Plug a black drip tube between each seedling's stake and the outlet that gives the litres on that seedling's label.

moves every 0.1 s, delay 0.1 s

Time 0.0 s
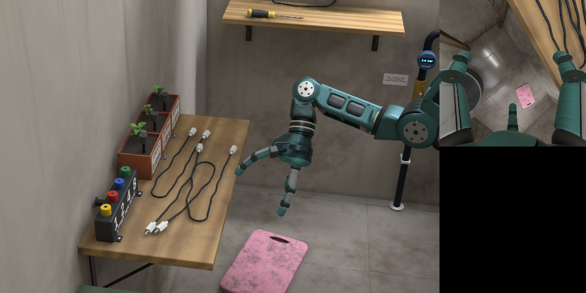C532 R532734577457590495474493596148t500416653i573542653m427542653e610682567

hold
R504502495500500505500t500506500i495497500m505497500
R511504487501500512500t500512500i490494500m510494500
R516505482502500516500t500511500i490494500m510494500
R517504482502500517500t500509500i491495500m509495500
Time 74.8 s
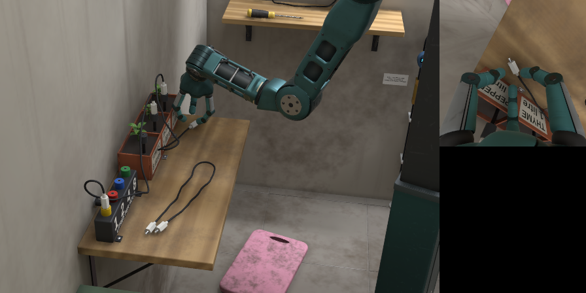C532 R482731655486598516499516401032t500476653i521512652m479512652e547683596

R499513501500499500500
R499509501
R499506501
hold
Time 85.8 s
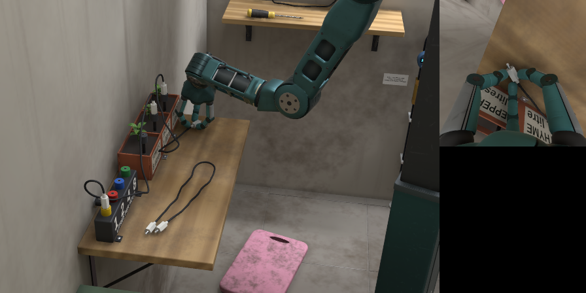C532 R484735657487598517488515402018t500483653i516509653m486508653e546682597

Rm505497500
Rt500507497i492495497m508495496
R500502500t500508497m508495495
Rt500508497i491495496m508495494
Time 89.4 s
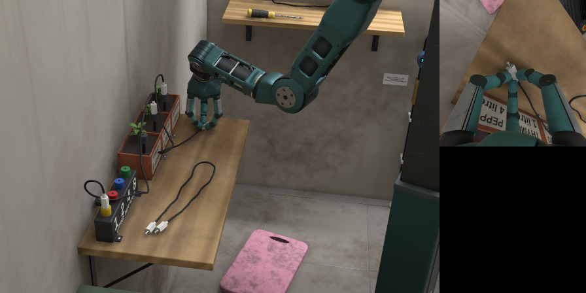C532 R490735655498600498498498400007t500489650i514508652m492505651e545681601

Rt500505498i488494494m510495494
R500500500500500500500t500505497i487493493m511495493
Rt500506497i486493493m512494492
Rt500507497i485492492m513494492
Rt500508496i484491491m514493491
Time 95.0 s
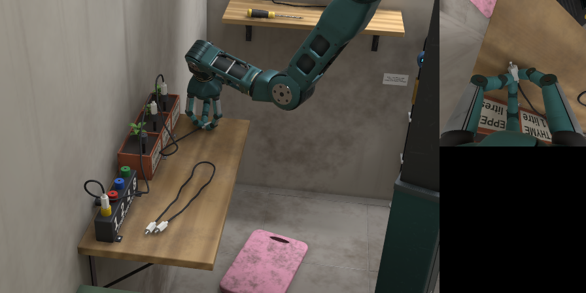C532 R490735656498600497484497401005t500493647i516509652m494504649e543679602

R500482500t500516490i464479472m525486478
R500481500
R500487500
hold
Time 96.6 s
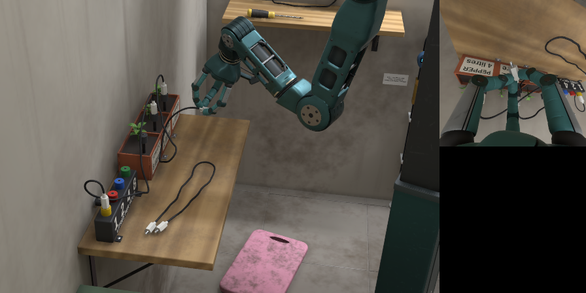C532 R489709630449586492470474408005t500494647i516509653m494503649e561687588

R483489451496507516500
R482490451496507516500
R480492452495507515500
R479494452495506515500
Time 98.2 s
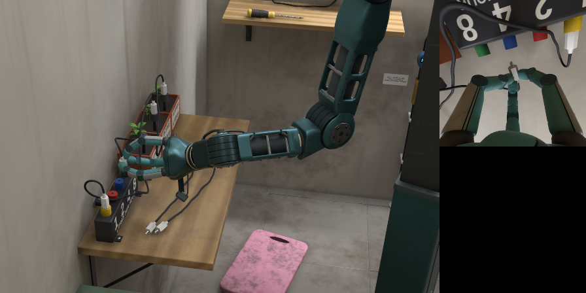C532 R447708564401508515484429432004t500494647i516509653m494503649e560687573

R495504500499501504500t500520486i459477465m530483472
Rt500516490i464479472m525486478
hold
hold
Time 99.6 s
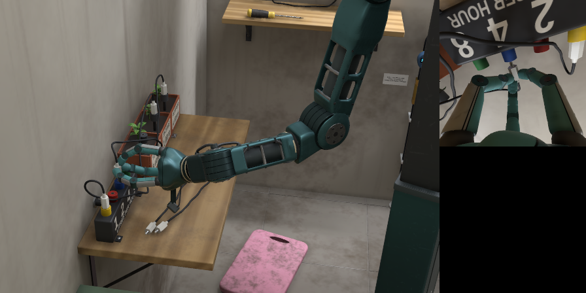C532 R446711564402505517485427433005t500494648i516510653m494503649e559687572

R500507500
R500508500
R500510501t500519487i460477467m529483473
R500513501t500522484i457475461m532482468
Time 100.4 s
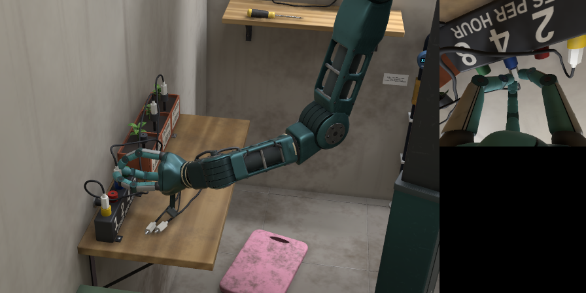C532 R446714564401501517488426434005t500494647i516509653m494504649e557686571

hold
R500519501
hold
R499518501
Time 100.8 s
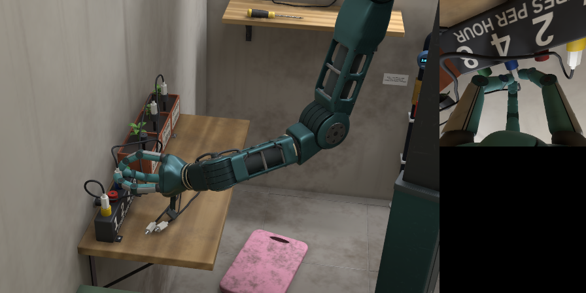C532 R446715564401501517488426434005t500494647i516510653m494504649e557687571

R499510501
R500503501
R499502501
R499502501
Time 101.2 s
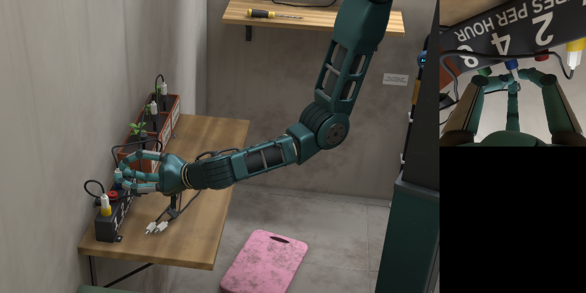C532 R446714564401504517486426434004t500494647i516509653m494503649e558687572

hold
hold
R499500501
R499498501
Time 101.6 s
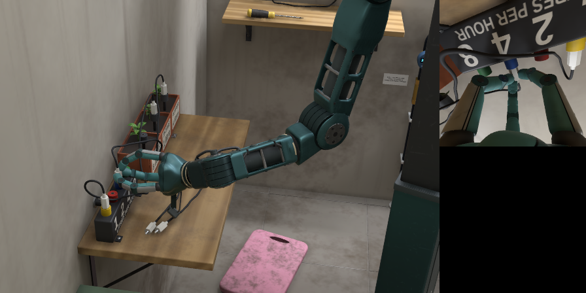C532 R446714564401504517486427434004t500494647i516509653m494503649e558687571

R499497501
Rm534480464
hold
R499497501
hold
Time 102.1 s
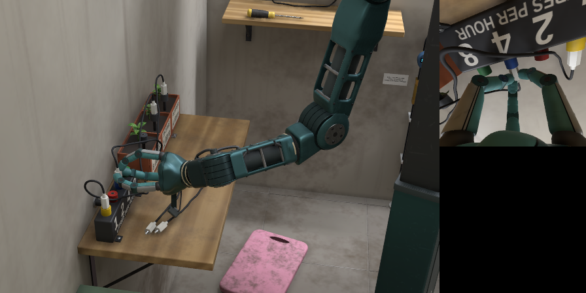C532 R446714564402505517485427433004t500494647i517510653m495503649e559687572

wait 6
Ri455473455
hold
hold
hold
R499496501m534481464
hold
hold
hold
hold
hold
R499498501t500513491i473484482m520489484
Rt500500501i499500500m501500500
R499499502t500499500i501500500m499500500
Rt500498500i501500500m499501500
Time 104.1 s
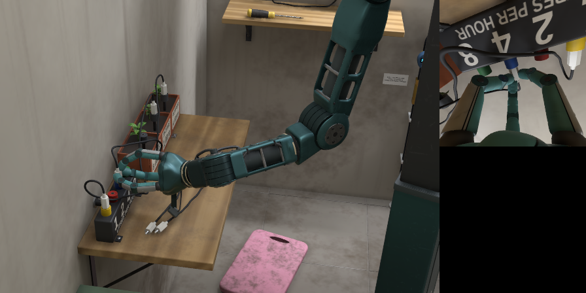C532 R446714564402505517485427433007t500493648i518510654m493504649e559687572

Rt500498499i500500499m499501499
R500500501t500498499i501500499m498501499
R505496500500499501500t500489503i505503499m489506502
R511491498498499503500t500481504i511506499m483510503
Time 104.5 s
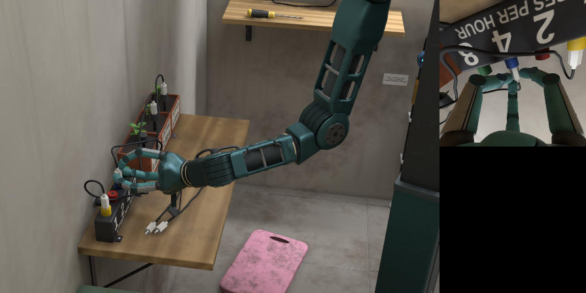C532 R446714564401505517485427433012t500490647i520512653m491505649e560687572

R520486496494499505500t500480504i511506499m483510503
R527483495490499506500t500486503i506503500m488507502
R525484495486500505500t500493501i501501500
R518488495483502503500m497502500
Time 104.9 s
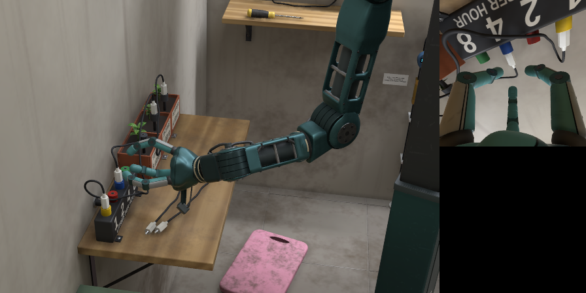C532 R455707563401500515492419442047t500469652i530517652m474515652e569689577

R514491495482503502500m498501500
R513493495482504501500t500499500
R513493495482504501500
R513494495482504500500
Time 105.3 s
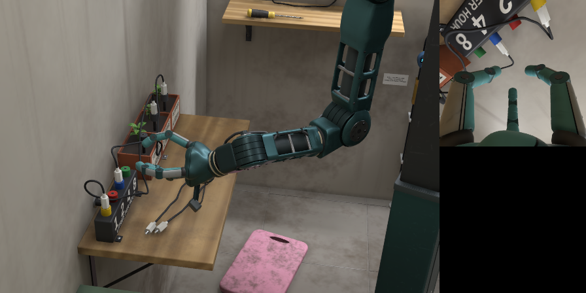C532 R462703561402502520491406467050t500467652i529517652m472516652e573689579

R512494495481504500500
R511495495482504499500
R510497495482504498500
R509498495482504498500
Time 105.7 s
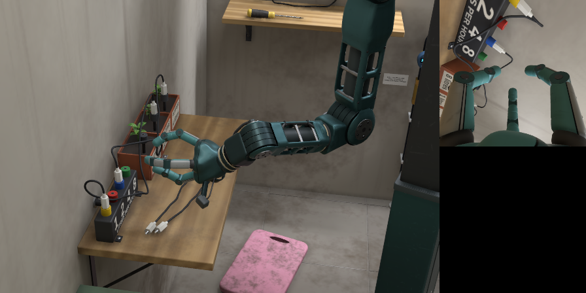C532 R467701559404510524489401494050t500467652i529517652m471517652e575689580

R509498495482505497500
R508498495483505496500
R507500495483505495500
R506501496483505495500
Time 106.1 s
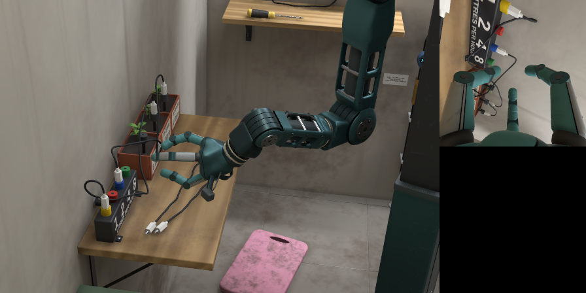C532 R471701556406522527484404522050t500467652i529517652m471517652e575689580

R506502495483505494500
R505503495484506493500
R504504495484506493500
R504504495484506493500
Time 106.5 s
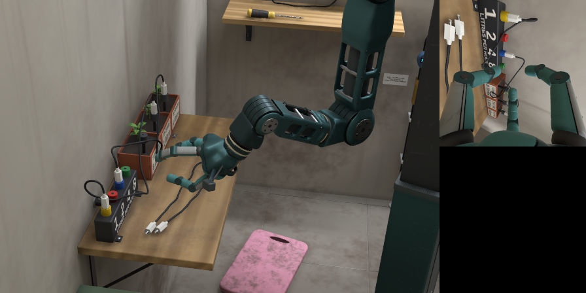C532 R474703554412538528478414547050t500467652i529517652m471517652e574689579

R504505495485507491500
R503506496485507490500
R502508496486506490500
R501508496486507490500
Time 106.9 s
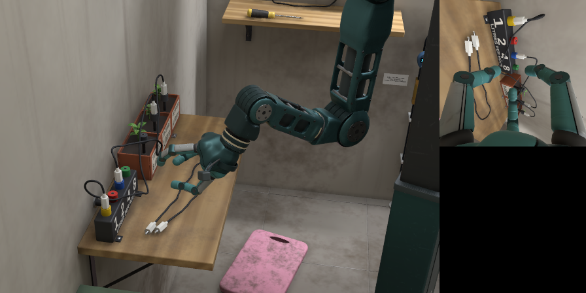C532 R476706552421556525473431567050t500467652i529517652m471517652e570689577

R501509496487507489500
R500509497488507488500
R500510497488506487500
R499510497488506487500
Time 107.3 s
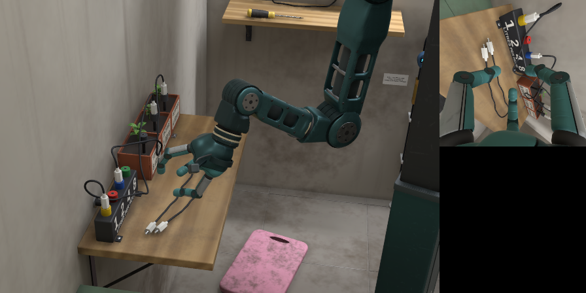C532 R477710550434573521471450582050t500467652i529517652m471517652e563688575

R499511498489506486500
R499511498490506485500
R499511498491506485500
R498511499492506484500
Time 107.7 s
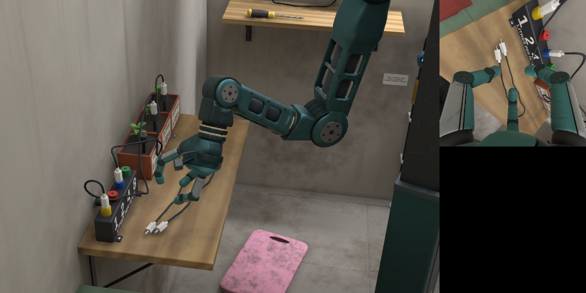C532 R477715549454588513470471591050t500467652i529517652m471517652e555686574

R498510500492505484500
R498510499492504484500
R498510499493504483500
R498509500494504483500
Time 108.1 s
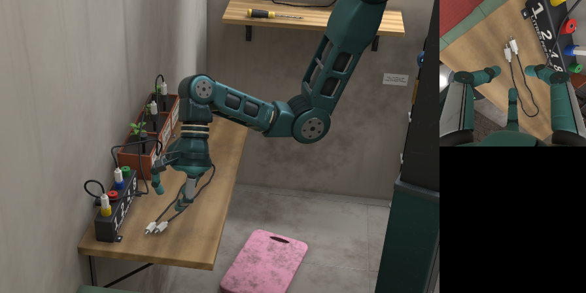C532 R477720548477597505472489595050t500467652i529517652m471517652e545683574

R498508501495504482500
R498507500496503483500
R498505500497503486500
R499504500498502490500
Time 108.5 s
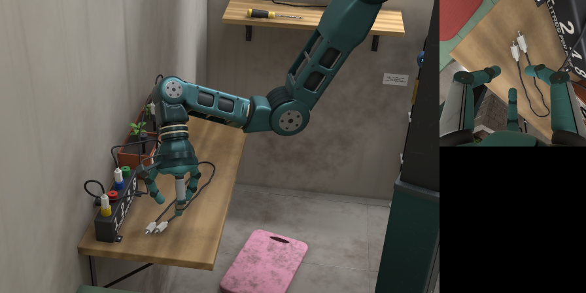C532 R477724548503600498476502597050t500467652i529517652m471517652e534678575

R500502501499501495500
R501500500
hold
hold
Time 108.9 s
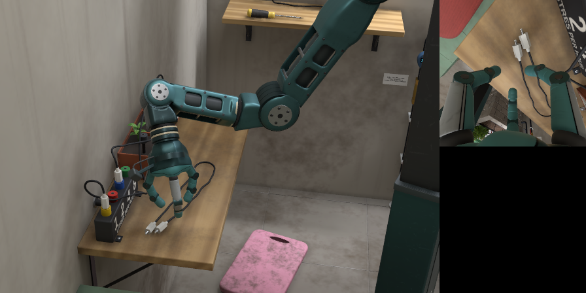C532 R477725548510599497478505597050t500467652i529517652m471517652e532677575

hold
R500508500
R500515499
R501518499
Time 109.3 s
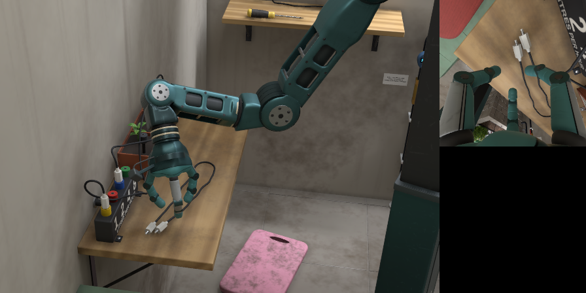C532 R477727548510599497478505597050t500467652i529517652m471517652e532677575

R501516499
R500514500
R500511500
R501506499
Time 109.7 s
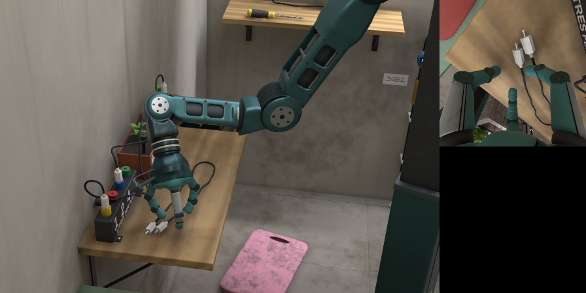C532 R477734548510599497478505597050t500467652i529517652m471517652e533678575

R504502498
R507501496
R509500494
R510500494
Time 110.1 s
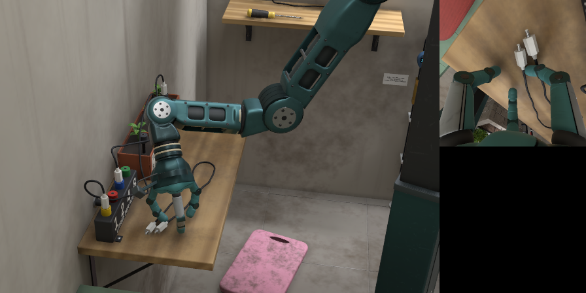C532 R479735547510599497478505597050t500467652i529517652m471517652e535679574

R510500494
R510500494
R509499494
R505498497
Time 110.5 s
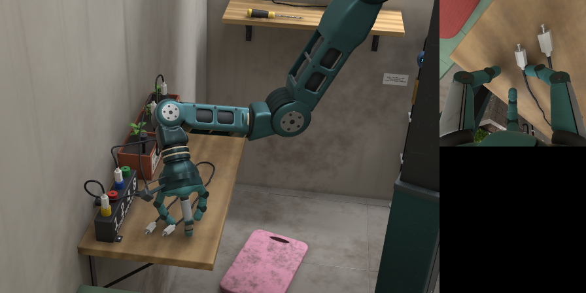C532 R483735544510599497478505597050t500467652i529517652m471517652e539681574

R501498499
R499498500
R499499501
hold
